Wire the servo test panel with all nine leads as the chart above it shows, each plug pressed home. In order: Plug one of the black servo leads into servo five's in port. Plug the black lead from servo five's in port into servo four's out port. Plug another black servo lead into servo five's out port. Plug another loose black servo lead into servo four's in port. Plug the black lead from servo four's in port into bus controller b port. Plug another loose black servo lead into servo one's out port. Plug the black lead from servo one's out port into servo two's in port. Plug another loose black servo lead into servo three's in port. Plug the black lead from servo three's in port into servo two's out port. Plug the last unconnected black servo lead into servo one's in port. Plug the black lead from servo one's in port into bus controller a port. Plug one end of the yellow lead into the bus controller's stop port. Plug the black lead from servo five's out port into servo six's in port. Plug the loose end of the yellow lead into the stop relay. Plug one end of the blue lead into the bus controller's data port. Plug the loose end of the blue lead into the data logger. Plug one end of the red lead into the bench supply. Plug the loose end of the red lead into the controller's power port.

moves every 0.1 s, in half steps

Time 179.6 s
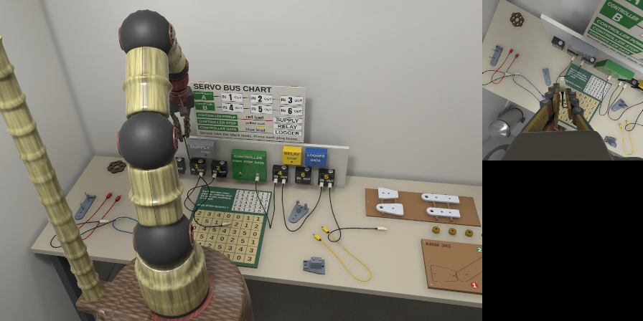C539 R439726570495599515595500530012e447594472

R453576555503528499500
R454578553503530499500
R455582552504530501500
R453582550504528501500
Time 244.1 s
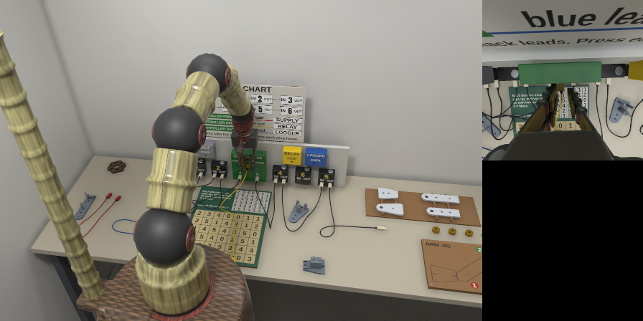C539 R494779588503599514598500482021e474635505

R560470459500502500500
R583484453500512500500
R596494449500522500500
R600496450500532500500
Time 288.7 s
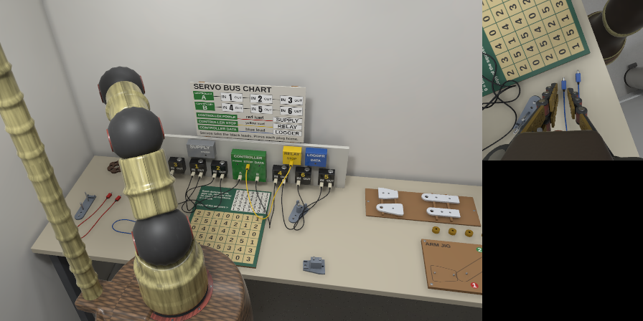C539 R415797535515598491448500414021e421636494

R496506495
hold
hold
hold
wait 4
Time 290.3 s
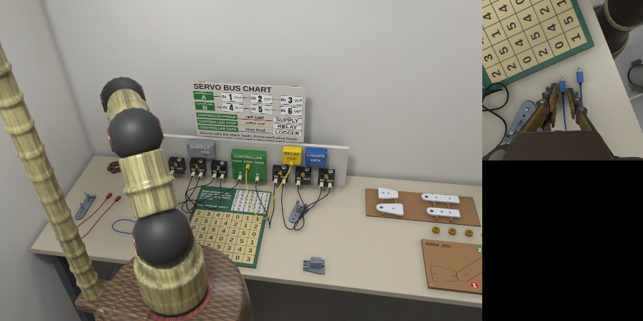C539 R414807535515599492446501416021e420645497

R501500498500500500479
hold
hold
hold
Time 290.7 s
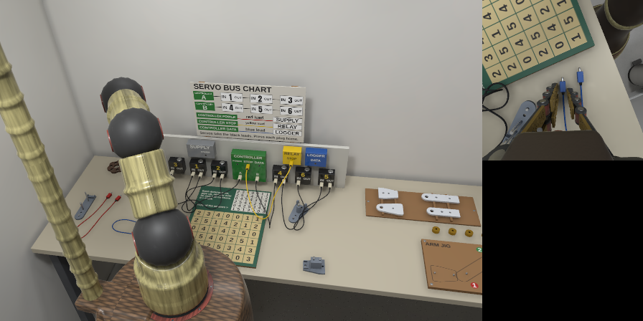C539 R414807535515599492446501416017e420645497

R501498496
hold
hold
hold
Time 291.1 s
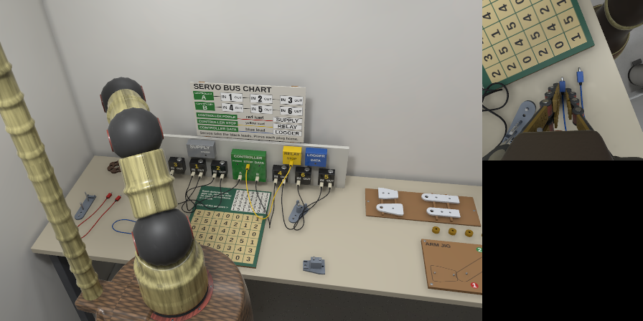C539 R414808535515599492446501416012e420645497

R501494498
R498472499
R494444501
R485418504502492501500
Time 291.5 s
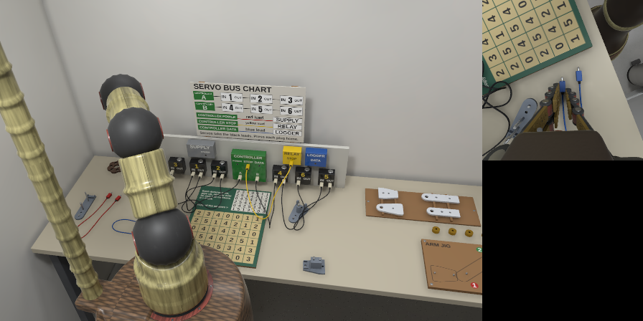C539 R414805535515599492446501416012e420641495

R479406505500486500500
R473396508498480499500
R469390510498478499500
R466388511498476499500
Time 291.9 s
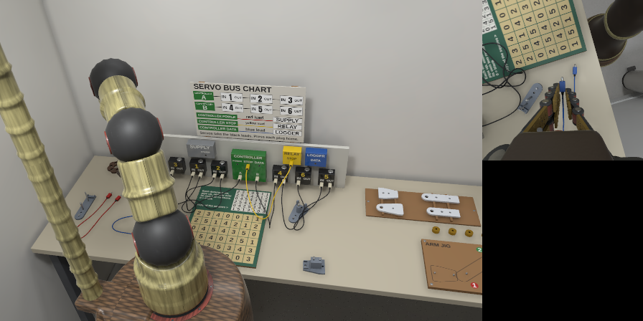C539 R408782537515599495457502410012e419626487

R468386512497474501500
R469386510497472501500
R472384510497472501500
R475384507498472499500
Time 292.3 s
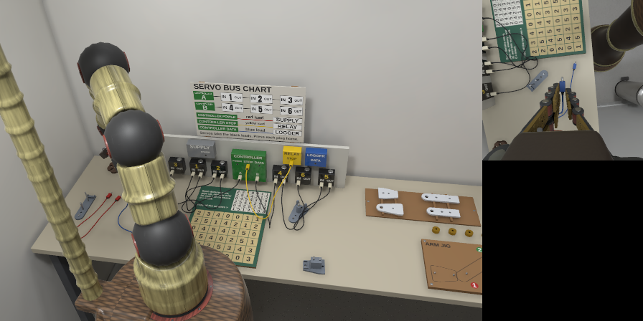C539 R402762539516599497473501404012e419612478

R479384505498470499500
R484382506498468499500
R488380504498468499500
R491380503498468499500
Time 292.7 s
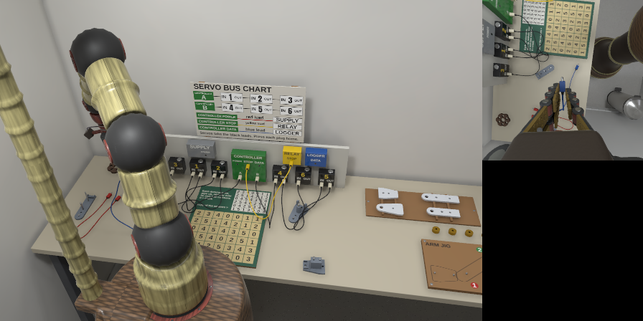C539 R397738541517599500495501400012e422600467

R491380503498468499500
R491380503498468499500
R492382502498468499500
R492382502498468499500
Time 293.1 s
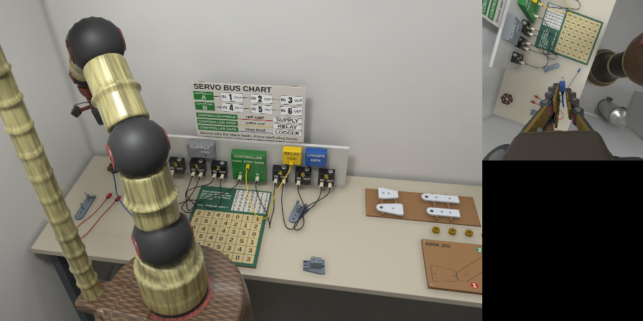C539 R395711542517598505521501402012e426590457

R492382504498468499500
R492380504500468500500
R491380503499470502500
R492380502498470499500
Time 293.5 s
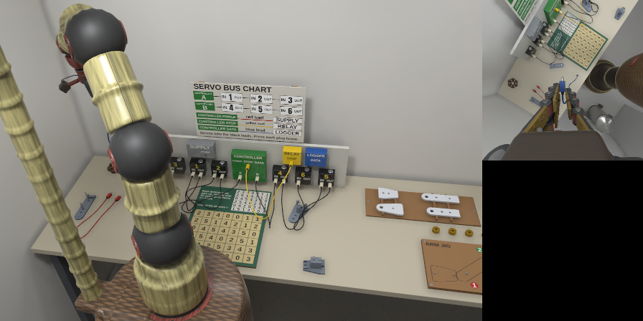C539 R393687543515599508543501410012e430584449

R494382501498470499500
R507386500498470499500
R527396499500472500500
R563428497500472500500
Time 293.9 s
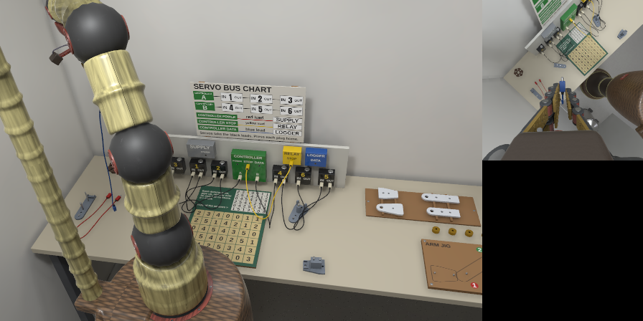C539 R394664544513598511561500421012e433579443

R594464497500474500500
R611498494498476499500
R611514494498476499500
R607522493499478497500
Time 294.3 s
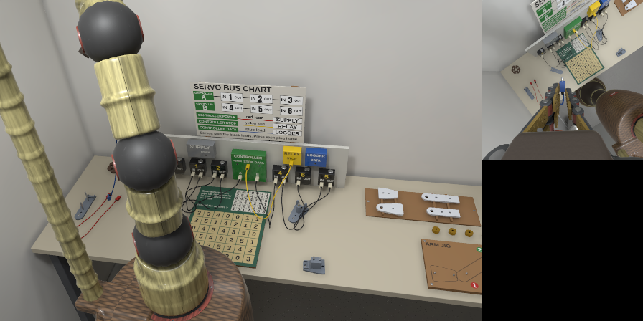C539 R415662543511599513575500434012e442576436

R604522494501480498500
R605522492501486498500
R608524491501492498500
R609522493
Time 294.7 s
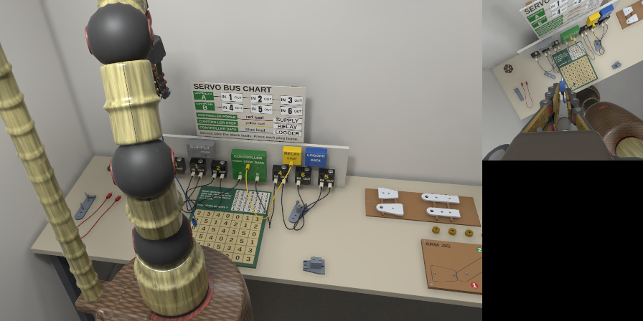C539 R437667542509599514582501442012e447576431

R607522493
R595520492
R581518492
R559512495
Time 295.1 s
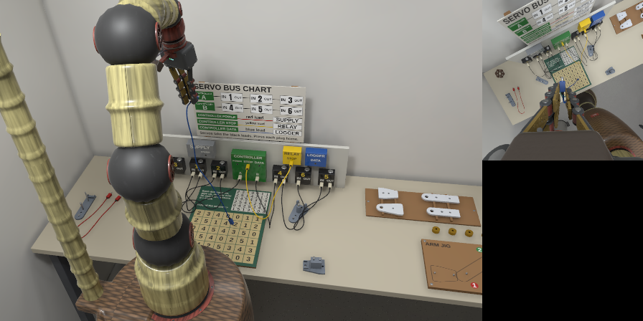C539 R457672541509599514582501443012e450576430

R542506495
R527502496
R519504496500500500500
R511524498
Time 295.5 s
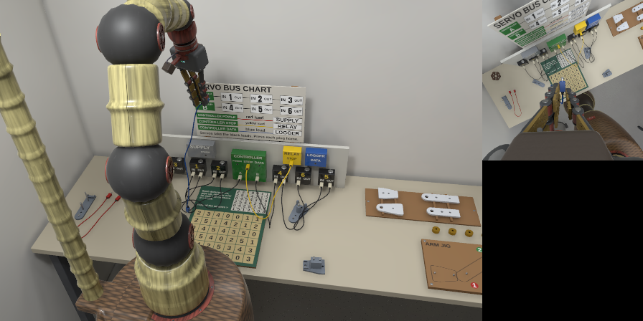C539 R463673541510598514582500443012e451576430

R507552497
R506582502
R513598509
R525602520
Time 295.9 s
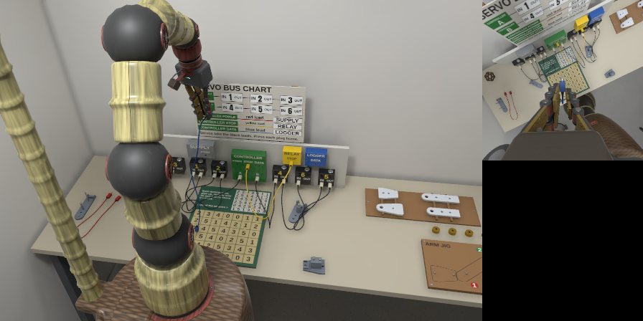C539 R465689542510599514582500442012e451579437

R536598529
R548590540503498499500
R557582548503494499500
R560578551503488499500
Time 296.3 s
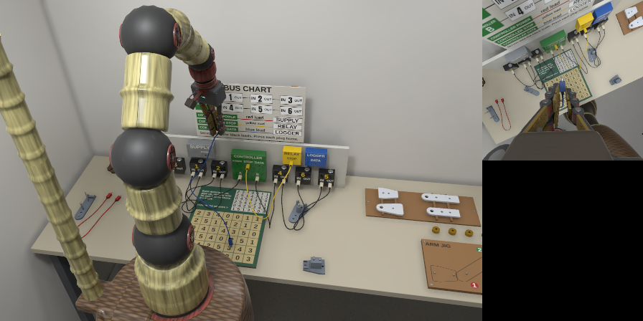C539 R474709551509599514583500444012e455585452

R559578552503484499500
R554580552503480499500
R553582551503478499500
R553584551503478499500
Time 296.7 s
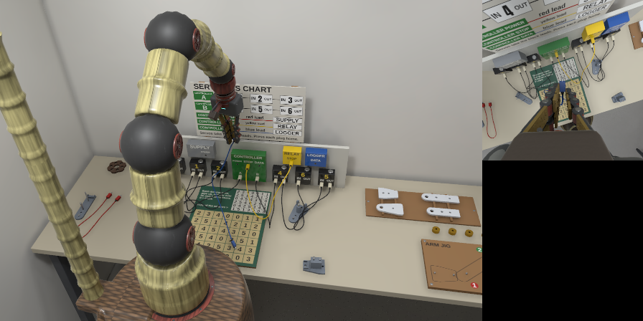C539 R485727562507599515590500456012e462595469

R551586549503478499500
R548588547504478498500
R543584544504478498500
R528552526503486499500
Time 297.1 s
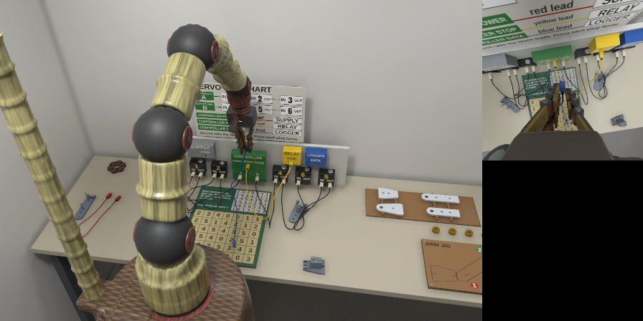C539 R495746572505599516595500470012e469609483

hold
hold
hold
hold
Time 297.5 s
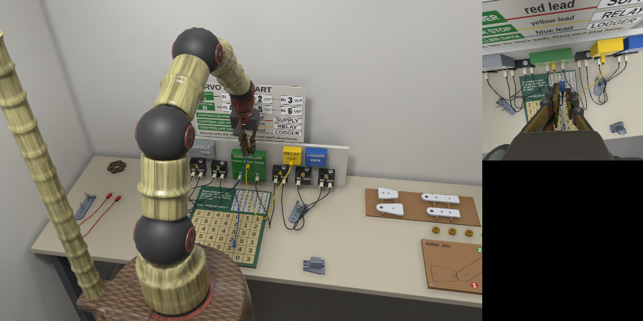C539 R496748573505598517596500472012e470610484

R502500501
R503502502
R502500501
R501498498
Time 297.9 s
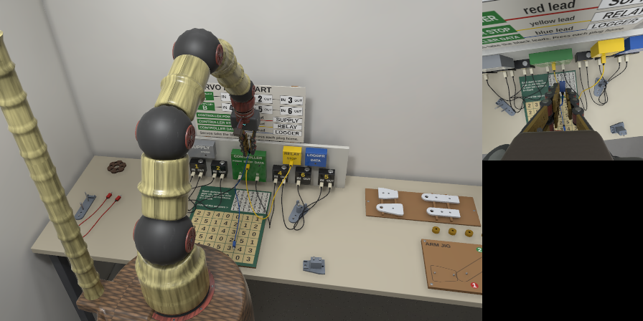C539 R496748574505598517596500472012e471611485

hold
hold
hold
R515538513500492500500
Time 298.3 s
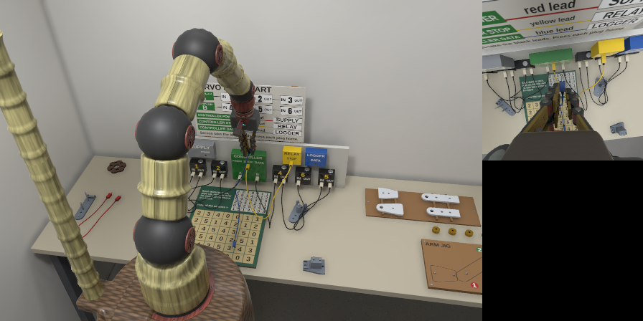C539 R496748574505598517596500472012e471611485

R529580525502486501500
R531604526502488501500
R526594523503492499500
R518578517
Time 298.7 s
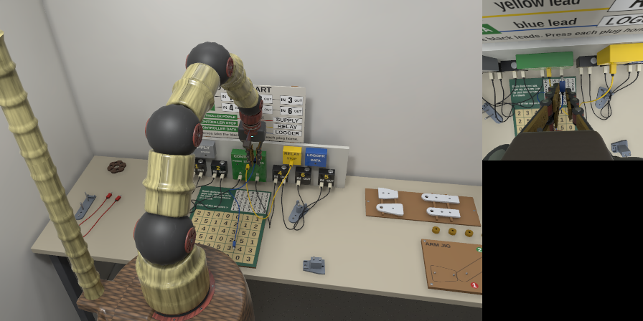C539 R501767580503598517598500480012e476625495

R511564512
R505548511
R503536507
R503522507
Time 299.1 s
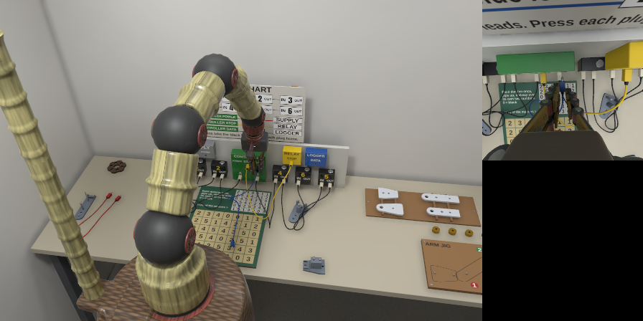C539 R503778582503598518598500480012e478634500

R502514504
hold
hold
hold
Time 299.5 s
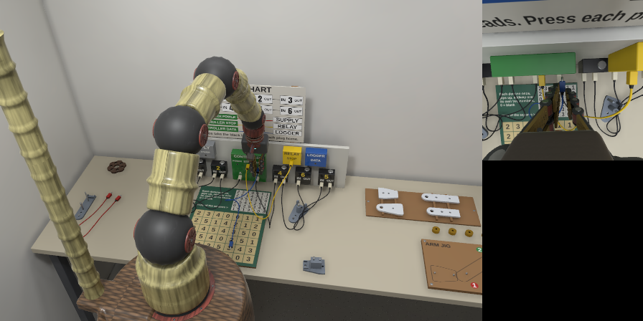C539 R503781583503598518598500480012e478636501

hold
hold
hold
R501496496
R502494494
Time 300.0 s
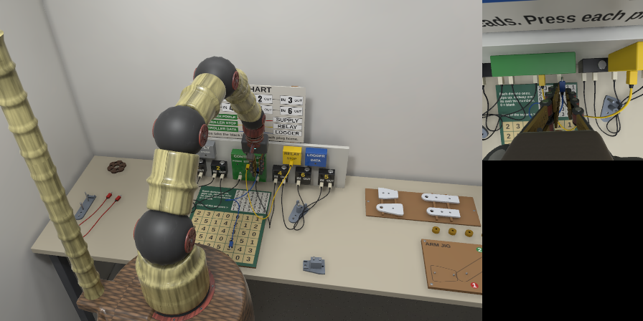C539 R503781583503598518598500480012e478636501

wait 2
R499496497
hold
R500496500
R501498503500498500500
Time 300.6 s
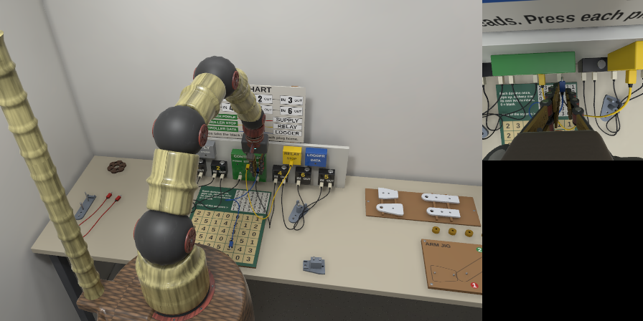C539 R503780583503598518598500480012e478636500

R503498507
R503498509499498502500
R504496512
R502496511
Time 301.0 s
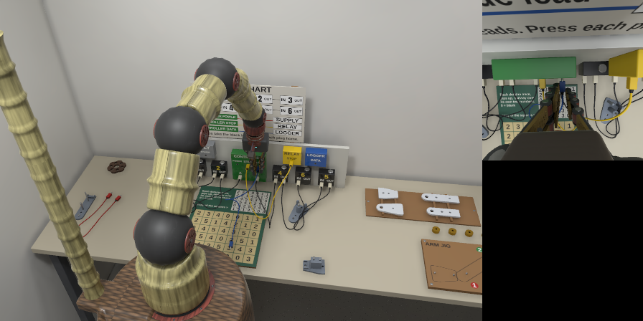C539 R503781585503598517598501482012e479638502

R504496512501500498500
R505496518
R505496518
R505496518
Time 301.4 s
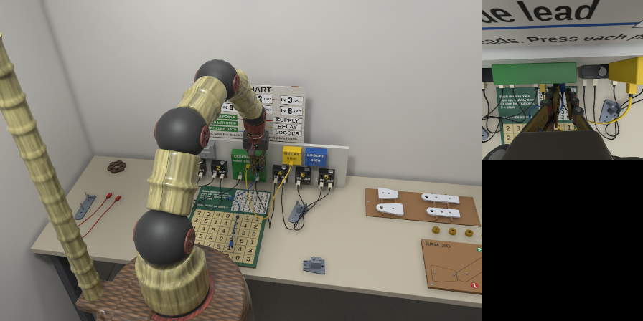C539 R504781587503599516598500482012e479639503

R503496509
R502496504
R502496501
hold
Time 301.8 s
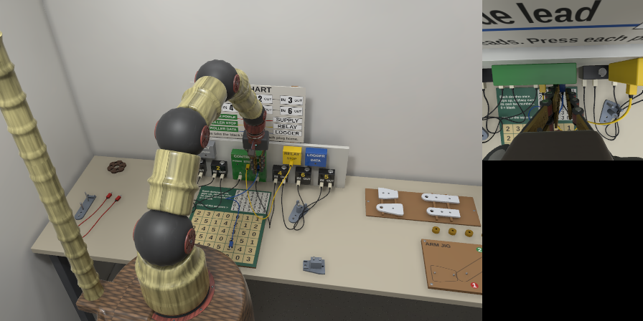C539 R504781587503599517598500482012e479639503

hold
R502496501502500501514
R502496501502500501509
hold
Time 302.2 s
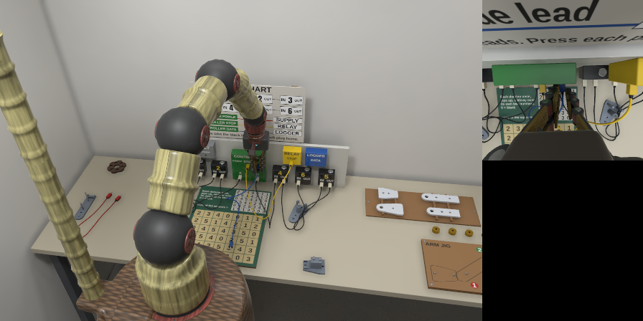C539 R504781587502599517598501482012e479639503

hold
hold
hold
R498486492
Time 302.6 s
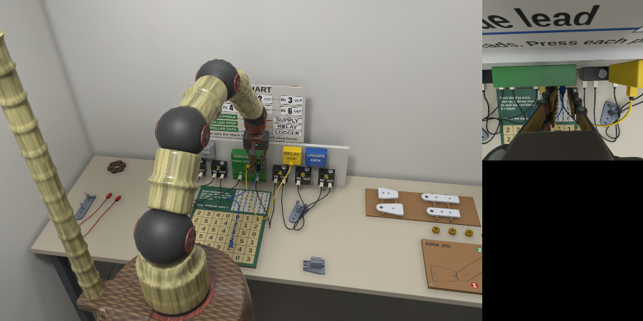C539 R504781588503599517598501482021e479639503

R497464483
R495452472501504498500
R489460463500514500500
R483478457498524499500
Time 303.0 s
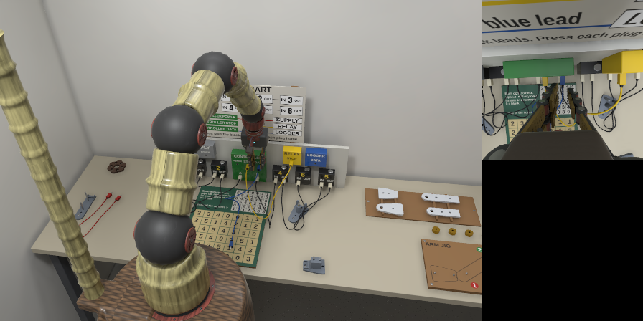C539 R502774583504598518598500478021e477631498

R484490460498532499500
R486494461500538500500
R487498462499540502500
R489496463500540500500
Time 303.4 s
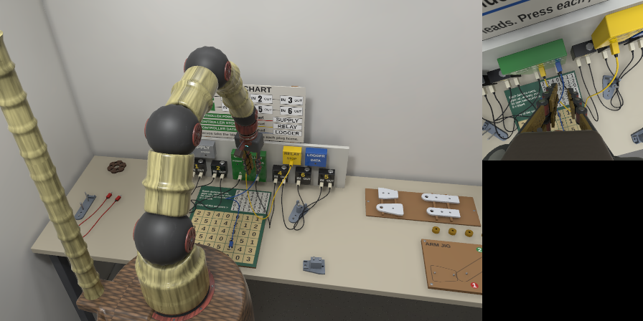C539 R499773575508598516589500454021e474627495

R487496462500540500500
R486496464500540500500
R488496468500540500500
R489498466497538501500
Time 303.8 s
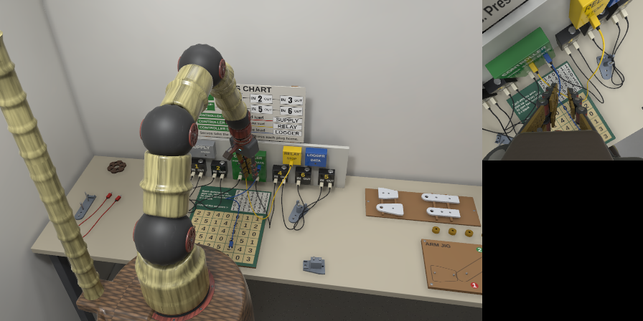C539 R496773568512598513572501431021e471624493

R489496466497538501500
R490496469500540500500
R490498469500540500500
R490496469500540500500
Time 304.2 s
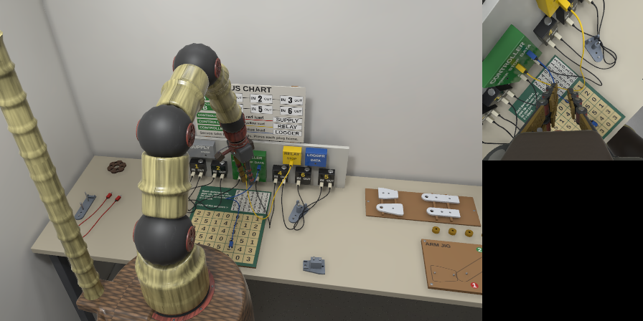C539 R494773562515598509550500413021e468622491

R490496469500540500500
R490498469500538500500
R489496470500538500500
R490498469500540500500
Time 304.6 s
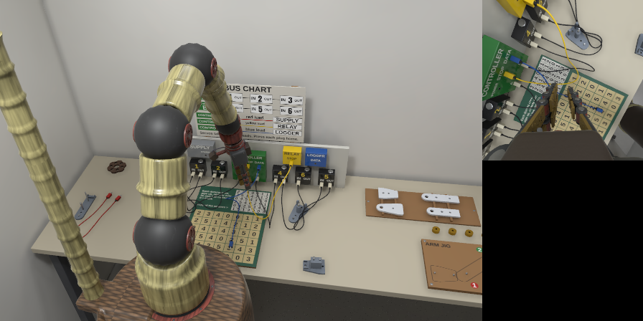C539 R491773556517598505523501403021e466621489

R490496469500540500500
R490496472500540500500
R489498470499540502500
R490498469499538502500
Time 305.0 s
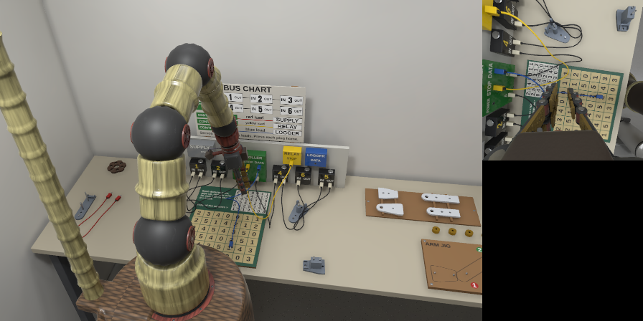C539 R489773550517599499494500400021e465621488

R490498472500538500500
R490498472500540500500
R490502469500540500500
R490502469500538500500
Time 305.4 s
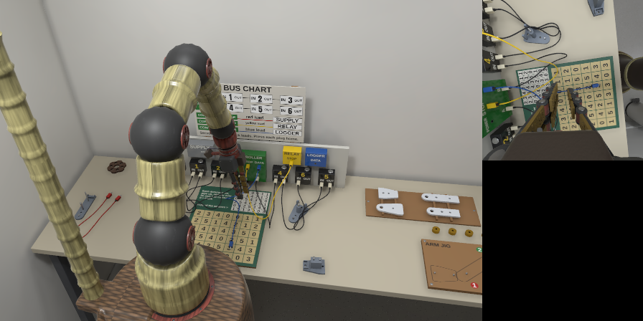C539 R486773545516599495466501406021e464620486

R489504470500538500500
R489504473500540500500
R490508472500540500500
R490510472500538500500
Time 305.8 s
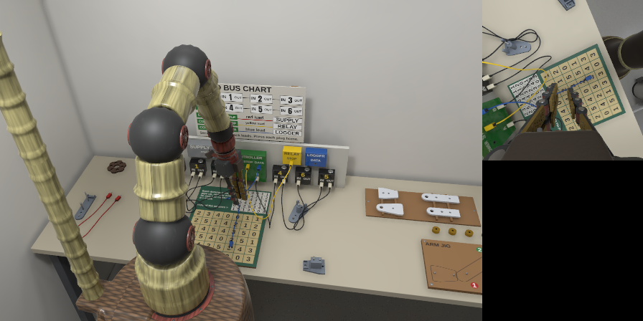C539 R484775539514599491441501419021e463621486

R490512472500538500500
R490514472500540500500
R492516473500540500500
R492518473499540502500
